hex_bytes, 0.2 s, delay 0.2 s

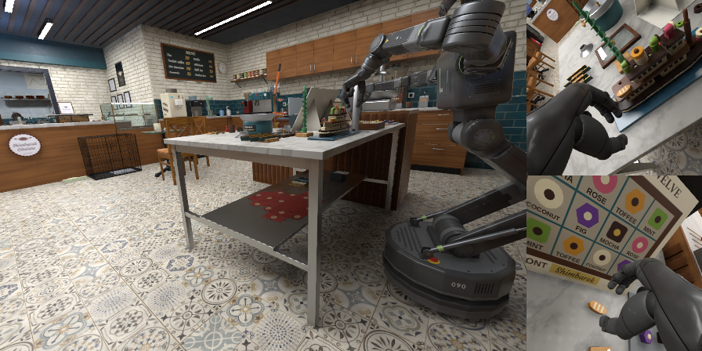R 740 53 1868, 1 100 0, -53 1 84, 42, tips 15 18 125, 24 75 125, 6 76 125, -10 40 66, -21 39 59. L 382 -16 1003, 0 100 1, 72 0 -69, 25, tips 15 -27 125, 24 -67 125, 6 -67 125, -10 -41 66, -22 -39 59. Base. Camera 934, -1 27 96, 100 4 0

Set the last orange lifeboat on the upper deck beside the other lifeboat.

7F980B8578008008008FB800800800800800800800800800800800800800800800800800800800800800BC2800800800800800800800800800800800800800800800800800800
